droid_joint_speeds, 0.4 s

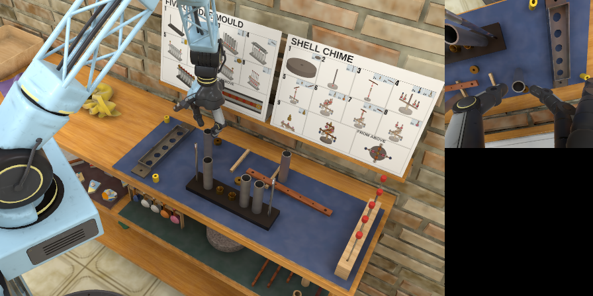R joints 1 43 24 112 -33 31 -51, 649 185 153, 0 0 -100, -12 99 0, 43, tips 0 -34 176, 30 125 157, 0 32 178, -30 125 157. Torso joints 594. Camera 79 -702 1078, 42 58 -70, 82 -57 1

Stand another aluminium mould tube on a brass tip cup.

[-0.04, 0.08, -0.06, -0.01, -0.05, -0.08, 0.04, 0.72, 0.000, 0.000, 0.000, 0.000, 0.000, 0.000, 0.000, 0.000, 0.000, 0.000, 0.000, 0.000, 0.000]
